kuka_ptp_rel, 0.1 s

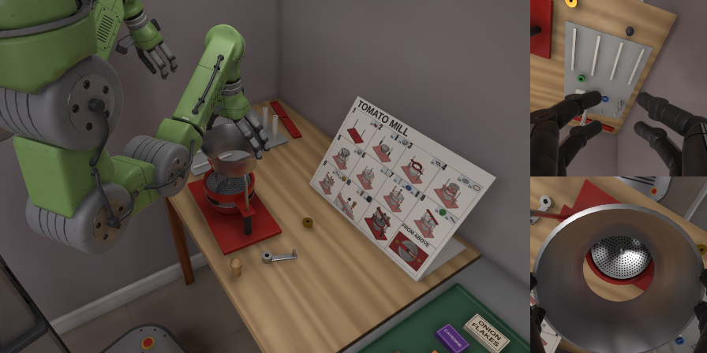R joints -21 -10 74 55 106 164 23, 478 -47 226, 0 0 -100, -23 97 0, 126, tips 19 -88 138, 18 87 138, -18 88 137, -18 -88 138. L joints 16 -12 74 71 120 154 12, 524 300 302, 31 -1 -95, 0 100 -1, 36, tips 18 26 146, 18 -26 147, -18 -26 147, -18 26 147. Torso joints 839. Base. Camera -39 -653 794, 55 52 -65, 69 -73 0

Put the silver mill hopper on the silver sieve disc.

R: PTP_REL {A1 -0.47, A2 -0.84, A3 -1.30, A4 2.03, A5 0.52, A6 -0.54, A7 0.73}
L: PTP_REL {A1 0.02, A2 0.13, A3 -0.13, A4 -0.05, A5 0.06, A6 -0.06, A7 0.04}
L: GRIP(35.8)
